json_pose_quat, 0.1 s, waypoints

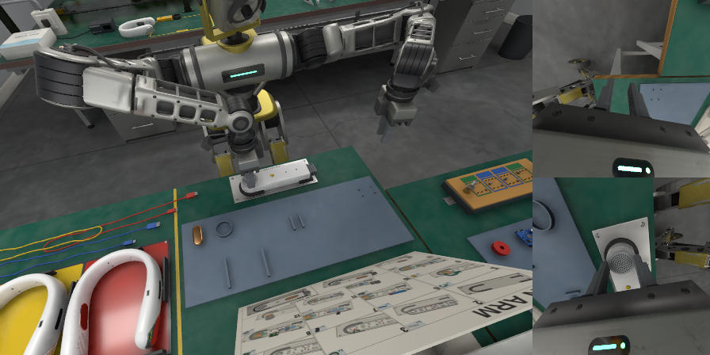R 314 -55 803, 0 0 -100, -100 1 0, 43. L 331 333 854, 0 0 -100, 97 -26 0, 26. Base. Camera 754 -96 1325, -62 13 -77, 27 96 -6
{"right": {"position": [0.314, -0.055, 0.803], "rotation": [0.001, 0.703, -0.711, 0.001], "gripper": 0.043}, "left": {"position": [0.331, 0.333, 0.854], "rotation": [0.000, 0.794, 0.609, 0.000], "gripper": 0.026}, "base": [0.000, 0.000, 0.000]}

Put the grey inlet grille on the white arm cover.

{"right": {"position": [0.314, -0.056, 0.798], "rotation": [0.003, 0.703, -0.712, 0.000], "gripper": 0.037}, "left": {"position": [0.331, 0.332, 0.854]}, "base": [0.000, 0.000, 0.001]}
